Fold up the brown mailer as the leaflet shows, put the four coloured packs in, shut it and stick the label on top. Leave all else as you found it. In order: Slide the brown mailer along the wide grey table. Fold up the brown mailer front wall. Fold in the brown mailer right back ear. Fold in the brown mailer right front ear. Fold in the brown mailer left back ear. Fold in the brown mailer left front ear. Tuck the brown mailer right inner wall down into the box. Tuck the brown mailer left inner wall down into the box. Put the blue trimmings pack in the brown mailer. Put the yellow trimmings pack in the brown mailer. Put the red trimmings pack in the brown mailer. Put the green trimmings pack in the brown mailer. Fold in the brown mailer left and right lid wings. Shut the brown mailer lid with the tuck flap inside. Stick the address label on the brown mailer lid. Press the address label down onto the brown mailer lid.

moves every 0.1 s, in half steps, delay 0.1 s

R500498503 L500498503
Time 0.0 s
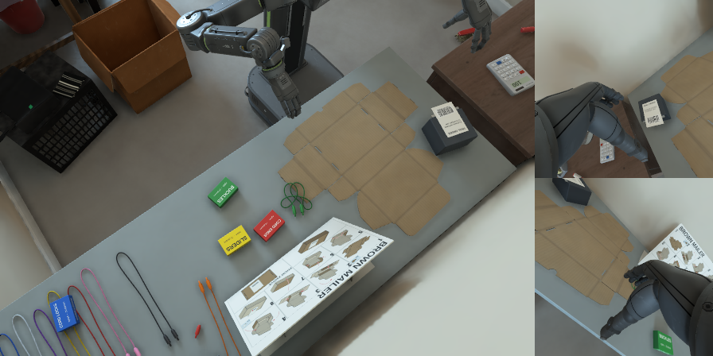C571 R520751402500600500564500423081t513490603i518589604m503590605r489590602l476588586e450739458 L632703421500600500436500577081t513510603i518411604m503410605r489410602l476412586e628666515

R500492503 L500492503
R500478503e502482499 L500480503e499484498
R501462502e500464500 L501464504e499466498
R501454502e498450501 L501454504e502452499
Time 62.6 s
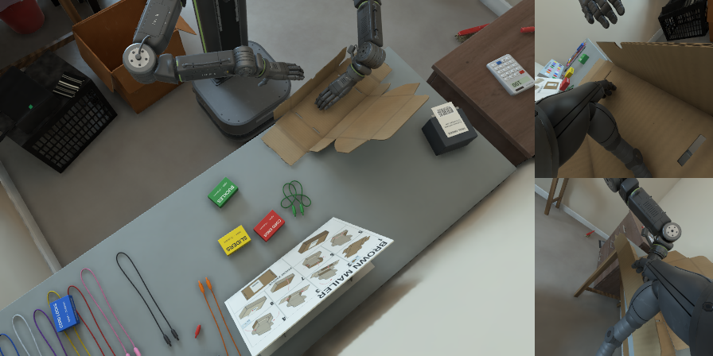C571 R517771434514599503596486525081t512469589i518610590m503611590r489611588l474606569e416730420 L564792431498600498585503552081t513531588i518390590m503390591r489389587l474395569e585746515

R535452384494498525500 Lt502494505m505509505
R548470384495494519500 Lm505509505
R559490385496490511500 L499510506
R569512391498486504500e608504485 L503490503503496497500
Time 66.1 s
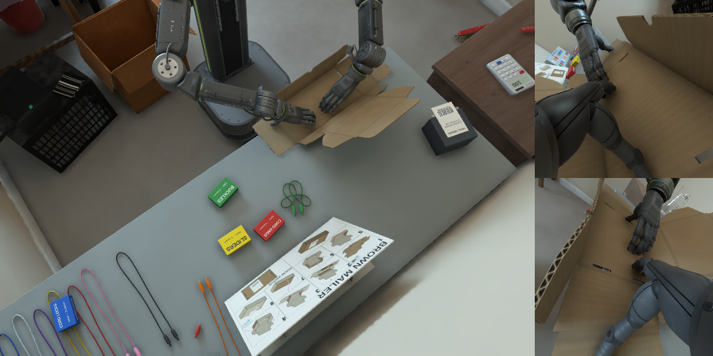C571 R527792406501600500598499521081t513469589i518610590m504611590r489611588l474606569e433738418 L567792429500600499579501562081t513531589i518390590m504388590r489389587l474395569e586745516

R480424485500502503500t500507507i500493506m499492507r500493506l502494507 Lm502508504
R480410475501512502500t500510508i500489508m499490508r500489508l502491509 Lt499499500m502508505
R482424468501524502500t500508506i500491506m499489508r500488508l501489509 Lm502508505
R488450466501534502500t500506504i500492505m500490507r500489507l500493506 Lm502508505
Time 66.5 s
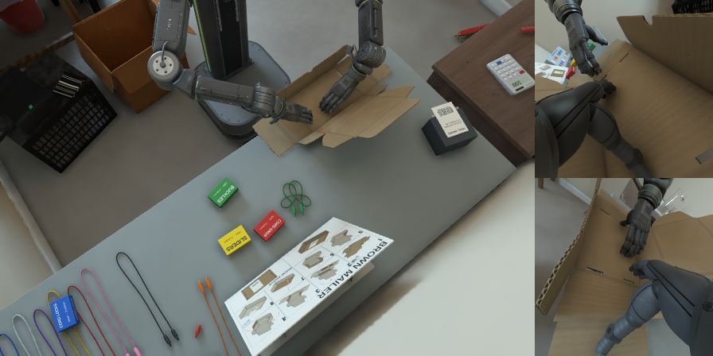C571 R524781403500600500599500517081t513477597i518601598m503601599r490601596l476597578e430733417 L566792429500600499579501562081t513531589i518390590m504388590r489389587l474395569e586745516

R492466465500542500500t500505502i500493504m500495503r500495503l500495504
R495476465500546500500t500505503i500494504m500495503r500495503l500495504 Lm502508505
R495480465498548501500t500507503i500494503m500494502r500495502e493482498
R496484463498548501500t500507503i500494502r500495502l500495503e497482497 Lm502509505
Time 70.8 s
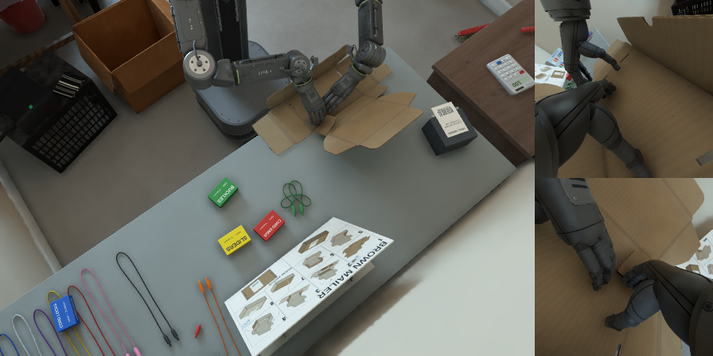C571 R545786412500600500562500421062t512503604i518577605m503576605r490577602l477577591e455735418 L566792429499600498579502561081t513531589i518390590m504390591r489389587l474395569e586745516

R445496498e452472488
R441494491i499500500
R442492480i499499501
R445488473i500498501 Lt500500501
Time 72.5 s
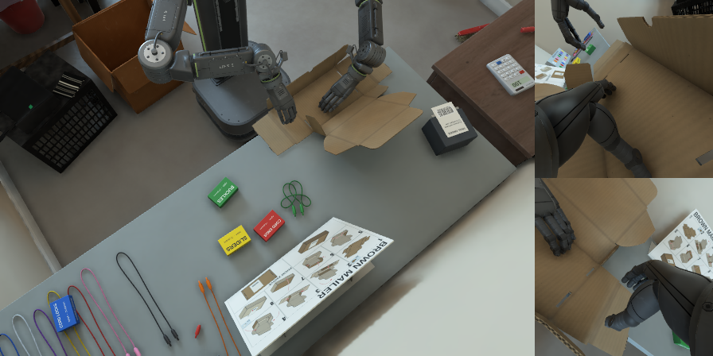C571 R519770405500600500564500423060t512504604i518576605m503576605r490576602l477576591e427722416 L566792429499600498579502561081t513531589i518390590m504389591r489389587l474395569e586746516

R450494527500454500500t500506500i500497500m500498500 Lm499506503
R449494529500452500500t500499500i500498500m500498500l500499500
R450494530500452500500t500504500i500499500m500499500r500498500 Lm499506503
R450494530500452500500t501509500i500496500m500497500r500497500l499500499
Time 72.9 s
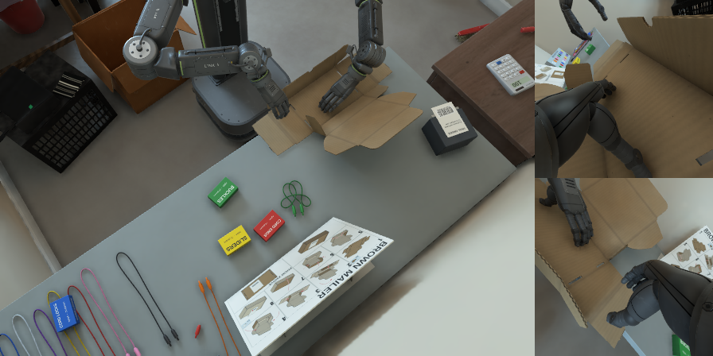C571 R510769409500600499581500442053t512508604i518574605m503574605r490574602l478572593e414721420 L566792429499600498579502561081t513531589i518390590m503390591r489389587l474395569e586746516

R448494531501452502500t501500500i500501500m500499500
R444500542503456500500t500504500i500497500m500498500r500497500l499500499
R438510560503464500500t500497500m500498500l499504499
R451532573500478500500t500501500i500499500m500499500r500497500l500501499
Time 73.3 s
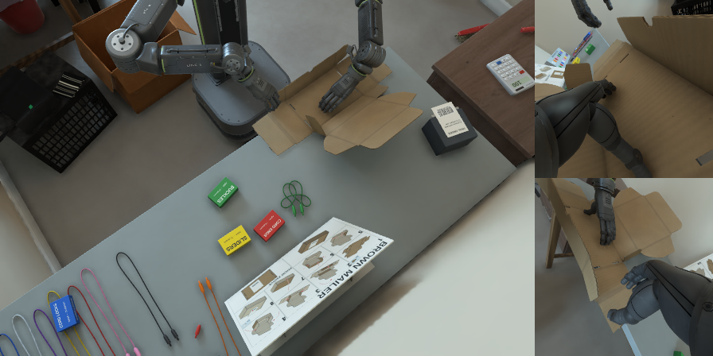C571 R502769414500600499593500463049t513512605i518573605m503572605r490571602l477569593e406720424 L566792429499600498579502561081t513531589i518390590m504390591r489389587l474395569e586746516

R479560576500494500500t500507499i500497500m500498500l500501498
R510564554500512500500t499500500i500499500m500499500
R529546520503528500500t500505500i500496500m500497500e538522477
R535522490500538500500t500502500m500498500e550514473
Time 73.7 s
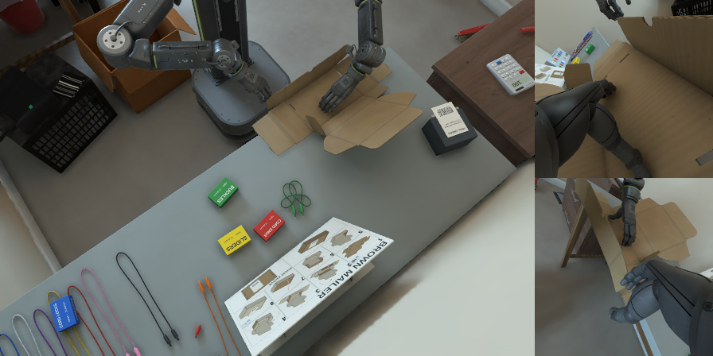C571 R497776425500600499595500470042t513515604i517570605m503570605r490568602l478569592e401722427 L566792429499600498579501561081t513531589i518390590m503390591r489389587l474395569e586746516

R538516477501544502500t500499500i500499500r500501500 Lm499505503
R540514473503546503500t500493500i500502500m500508502r500502500l500502500 L501512502504500499500
R540514476503546503500t500492500i500503500 Lt501500500
R545508479504544505500t500496500i500501500r500501500l500501500 Lm500503502
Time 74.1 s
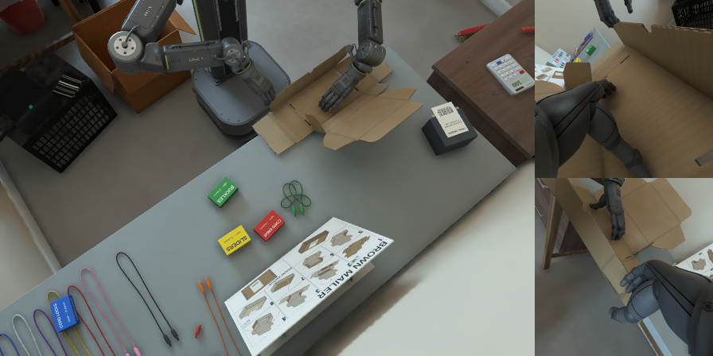C571 R502778423501600499586498448040t513514604i517568605m503565604r490569602l477571591e408724423 L566792430499600498579502561081t512531589i518390590m502391591r489389587l474395569e586745516

R553496486504544505500 Lm499502503
R562494497505540506500i500499500r500499500l500499500e600500468 Lt499500500
R572494506505534506500m501503500e609486469 Lm502502503
R577496523504524505500t500499500m502505500e612472474
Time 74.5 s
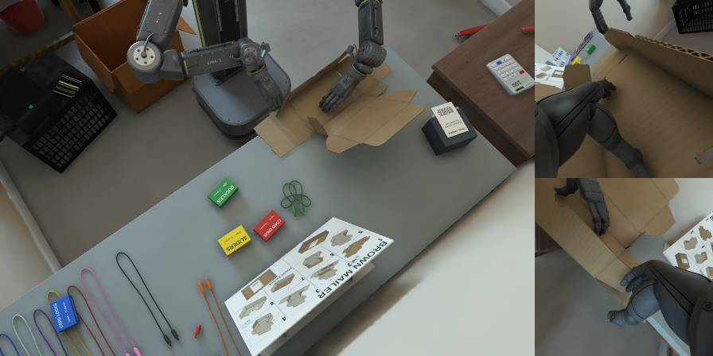C571 R510779421499600502569502428045t513510604i517569606m502566605r490570602l477571591e421727418 L566792429499600498579502562081t513531589i518390590m501390591r489389587l474395569e586745516

R581496537i501502500e612460479 Lm503502503
R571498540499504498500t500502500i501499500m501500500r500497500l500497500e598458488
R555498533496500498500t500508500i501497500m501498500e575468494
R540498524493498495500t501514499i501495500m501497500r500494500l500494500e553478499 Lm505505504
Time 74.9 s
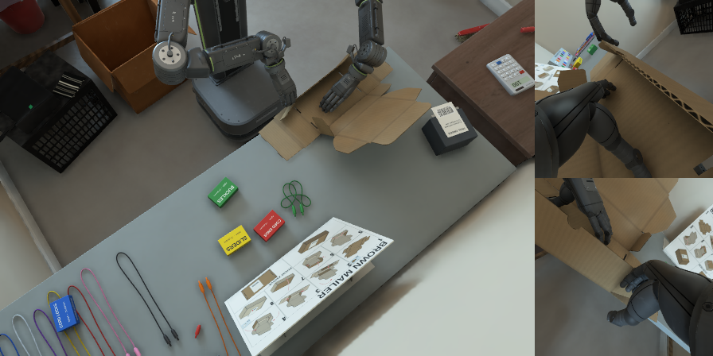C571 R522779426497600503561504421043t513510604i517565605m502565605r490569602l477570591e439722415 L567792429498600498578503562081t512531589i517390590m500388589r489389587l474395569e586746516

R529498517493498495500t501519497i500490499m501498500e538482500 Li500499500m505506505
R525498516495496497500t501514497i500491498m501497499r500493500l500493500e531484501 Lm504505503
R519498518496498498500t501512497i500491498m500494499e528484500 Lm502503502
R519498521t500505499r500493500l500493500e532486502 Li500501500m501503502
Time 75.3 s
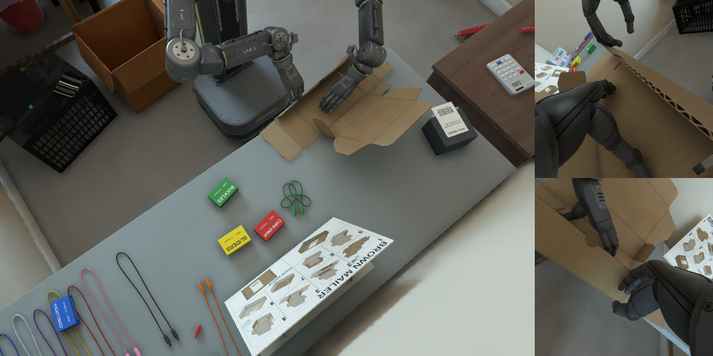C571 R529778429500600500561500421018t514528602i518556604m503559604r490562602l477564591e447718415 L567792429499600499579502562081t513532588i517389589m504389591r489389587l474395569e586746516

R518500522501500502500t500506498i500495499m500496500e532484502
R515498519t500505498i500496499m500497500e527482501 Le497498493
Rt500505499i500496500m500497500 Lt500499501
Rt500504500i500497500m500497500
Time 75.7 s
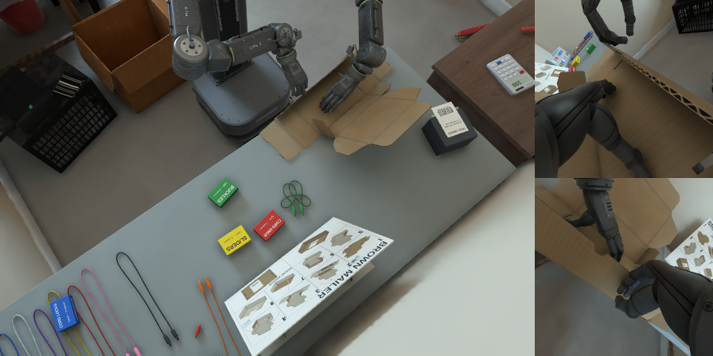C571 R532778432500600499561499421004t514535600i518549603m503553604r490556602l477557591e452716415 L567792429499600499579502562081t513532588i517390590m504389590r489389587l474395569e586745516

Rt500501500 Lm501504503
Rt499487504i500507502m500504502
Rm500506502
Rm501506503
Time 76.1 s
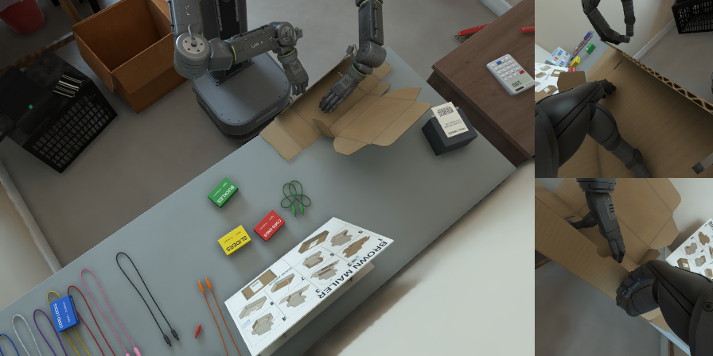C571 R532778433500600500561500421002t514535601i518549604m503551604r490555602l477557591e453715415 L566792429499600499579501562081t513531589i517390589m504389590r489389587l474395569e586745516

Rm501505502 Lm501505503
hold
Rm500502500
hold
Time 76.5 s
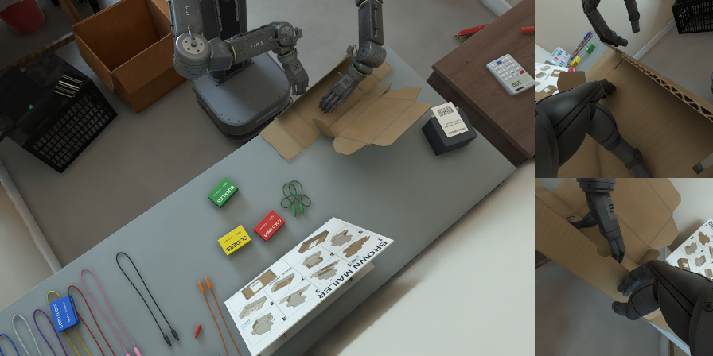C571 R532778433500600500561500421018t513525604i518554605m504556606r490555602l477557591e453715415 L566792429499600499579501562081t513531589i517390589m504389590r489389587l474395569e586745516

Rm500501499
Lt499499501
hold
R493500495t500496500i500504500m500505500r500504500l500504500e494492499
R485500484497500497500m499506500e480482498
R474500474497502497500t500494500i500505500m499508500r500505500l500505500e473472499 Lm501506504
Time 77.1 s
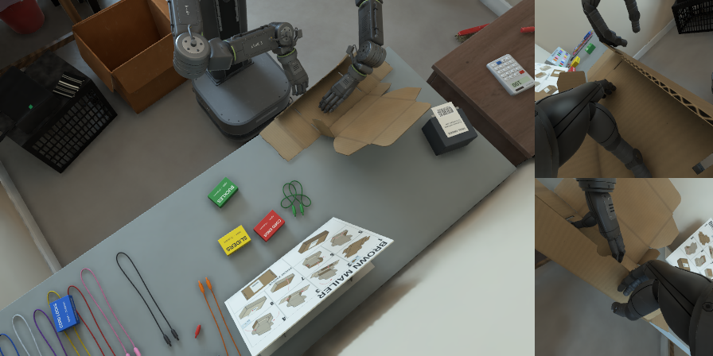C571 R531778432500600499561499421024t513522604i518557605m504559605r490558602l477559591e452714415 L566792429499600499579501562081t513531589i517390589m504389590r489389587l474395569e586745516

R464502468500508500500e472464500
R458500464501514502500t500496500i500504500m500507500r500504500l500504500e469464499
R453500464503516503500
R450496466501514502500t500496500i500504500m500507500r500504500l500504500
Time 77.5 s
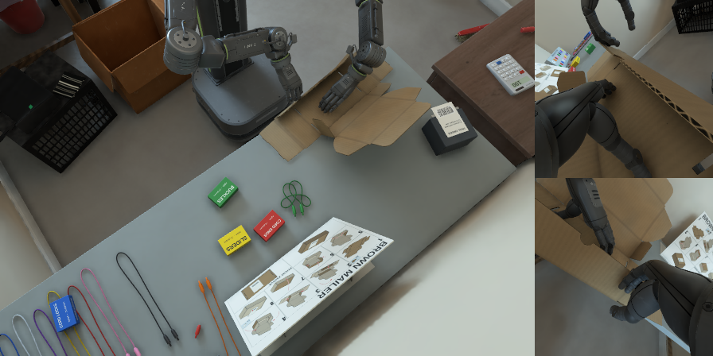C571 R525778426501600499556499417033t513517604i518562605m503564605r490563602l477564591e447708415 L566792430499600499579501562081t513531589i517390589m503389590r489389587l474395569e586745516

R446492469500510500500
R450478473496502498500t500494500i500506500m500508500r500505500l500504500
R457464478495494497500l500504500
R461452483492486496500t500494500i500505500m500507500r500505500l500506500
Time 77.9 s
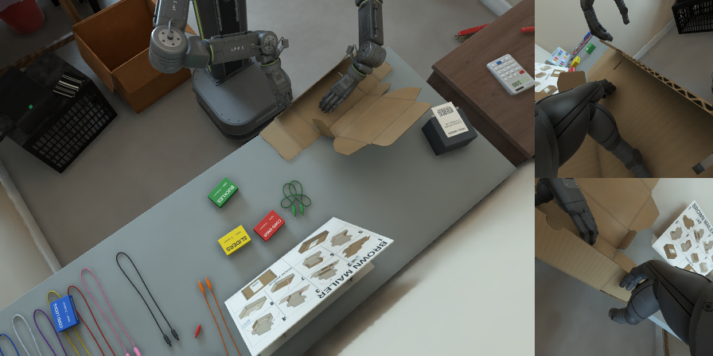C571 R516775421501600498554498416045t513512604i518567605m503572605r490567602l477568592e436707415 L566792429499600499579502562081t513531589i517390589m503389590r489389587l474395569e586745516

R463446486491484495500t500494500i500505500m500506500r500505500
R470452488493486495500m500502500e440480515 Lm500507504
R482470494m500498500
R493486498499496498500m500496500 Lt500499501
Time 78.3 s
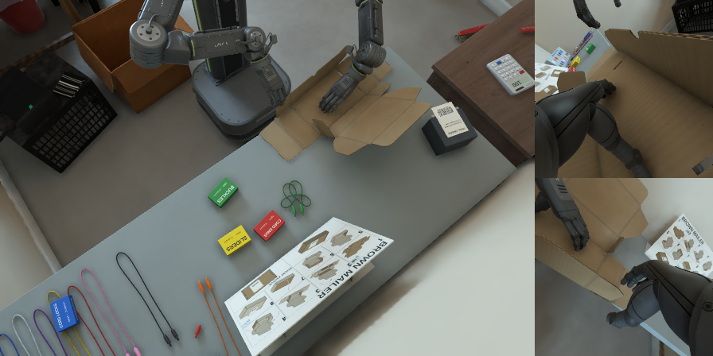C571 R512768419505600494560493421055t513507604i518572605m503576605r490572602l477573592e427705417 L566792429499600499579502562081t513531589i517390589m503389590r489389587l474395569e586745516

hold
hold
Lm501507504
R498500501500498500500t500502500i500499500m500498500r500499500
R489504499497486497500
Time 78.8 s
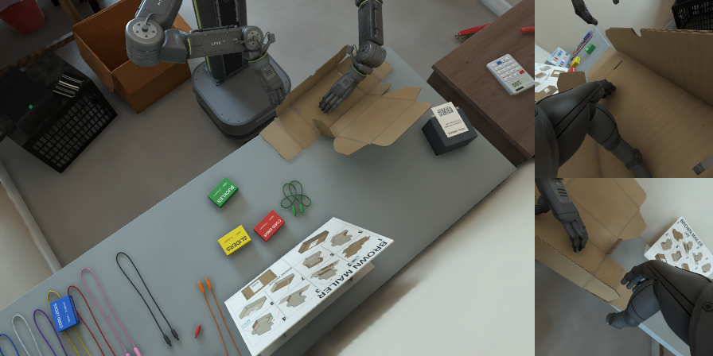C571 R511767419505600494561492421054t513506604i518572605m503573605r490572602l477573592e425704418 L566792429499600499579502562081t513531589i517390589m503389590r489389587l474395569e586745516

R479508499495472494500t500503500i500497500m500498500r500498500l500499500
R469510497494460492500t500505500
R466510496492456491500t500509500i500495500m500498500r500497500l500498500
R466510496492456491500t500502500i500499500m500500501
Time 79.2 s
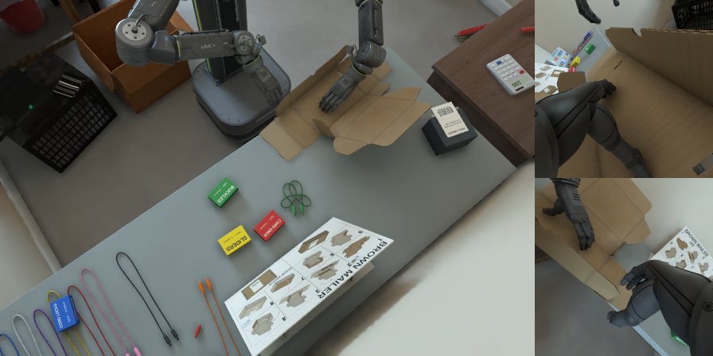C571 R507768418510599493575487435045t513512604i518569605m503570605r490570602l477571592e414707421 L566792429499600499579502562081t513531589i517390589m503389590r489389587l474395569e586745516

R468512498492456491500t500506500i500496500m500497500r500497500l500498500
R470512498494456492500t500498500i500499500m500497500l500498500
R473516499494458489500t500499500l500498500
R482528499492466486500m500498500 Lm501507505
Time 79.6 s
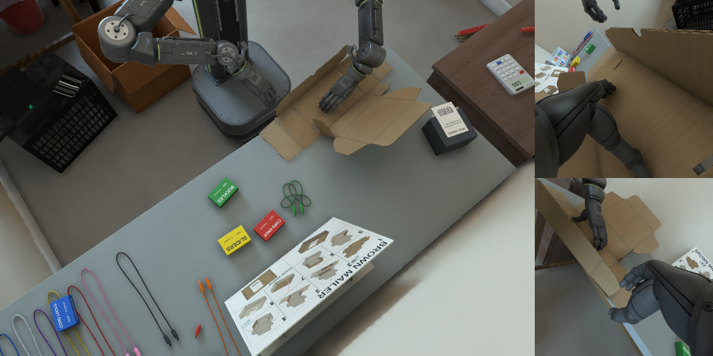C571 R503770417516598492587482454041t513514604i518566605m503568605r490567602l477569592e404711425 L566792429499600499579502562081t513531589i517390589m503389590r489389587l474395569e586745516

R491548502489476480500
R509578508487492477500
R525596516489506473500t500501500r500499500
R536580510490520475500i500499500 Lm501507504
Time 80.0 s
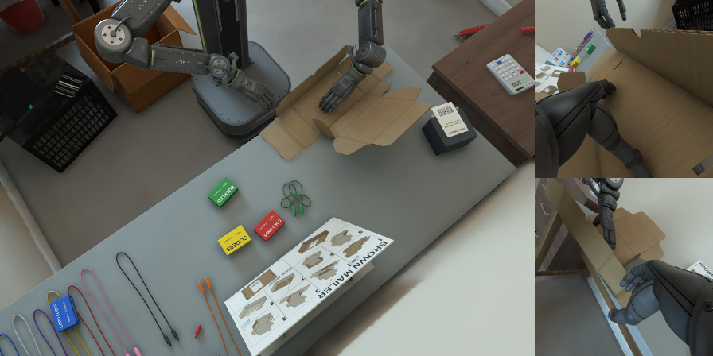C571 R503782418530595487588468466041t513513604i518566605m503566605r490567603l477568592e400719427 L566792429499600499579502562081t513531589i517390589m503389591r489389587l474395569e586745516

R539550497492530478500
R543520483494536487500
R546506478497540493500t500498500i500501500m500501500r500501500l500501500
R550496483501540502500
